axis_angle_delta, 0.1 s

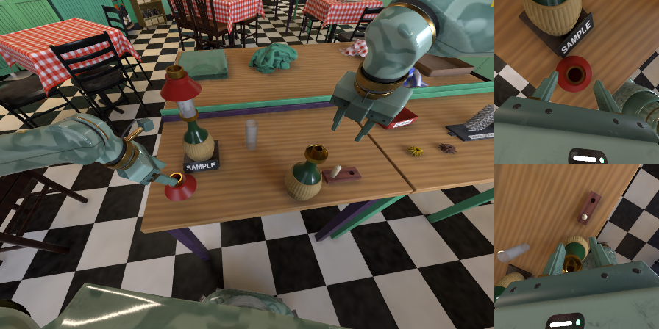R 519 -184 234, 19 -12 -97, -55 -83 0, 46. L 431 277 97, 31 -27 -91, -67 -75 0, 68. Camera 183 10 506, 60 8 -80, 13 -99 0

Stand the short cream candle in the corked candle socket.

right position: 1.2 -3.0 -4.2; rotation: 0.09 0.26 0.96 8.8
left position: 0.0 0.0 0.0
